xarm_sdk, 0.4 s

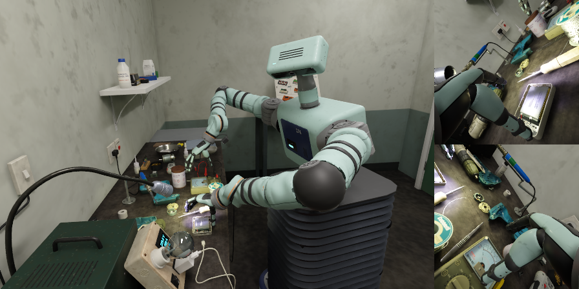R 462 -209 862, 0 0 -100, 99 12 0, 81, tips 12 -10 103, 18 88 105, 3 89 105. L 515 66 807, 23 -23 -95, -66 68 -32, 81, tips 13 10 103, 18 -89 104, 4 -90 105. Base. Camera 625 801 1303, -22 -92 -32, -97 25 -5
right.set_servo_cartesian([462.0, -208.8, 862.2, 180.0, -0.3, 97.0])
right.set_gripper_position(850)
right.move_thumb(12.4, -10.3, 103.2)
right.move_index(18.1, 87.7, 104.8)
right.move_middle(3.3, 89.4, 105.3)
left.set_servo_cartesian([514.7, 65.7, 806.8, -161.3, 0.2, -136.0])
left.set_gripper_position(850)
left.move_thumb(12.9, 10.2, 103.4)
left.move_index(18.1, -89.4, 104.1)
left.move_middle(3.6, -89.9, 105.3)
base.move(0.0, 0.0, 0.0)

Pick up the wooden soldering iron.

right.set_servo_cartesian([462.0, -208.9, 862.2, 180.0, -0.3, 97.0])
right.set_gripper_position(849)
right.move_thumb(12.5, -10.6, 103.7)
right.move_index(18.1, 88.4, 104.7)
right.move_middle(3.3, 88.9, 105.3)
left.set_servo_cartesian([489.2, 19.2, 817.2, -167.1, 1.1, -149.7])
left.set_gripper_position(811)
left.move_thumb(13.1, 3.3, 104.2)
left.move_index(18.0, -81.8, 105.1)
left.move_middle(3.7, -81.9, 105.3)
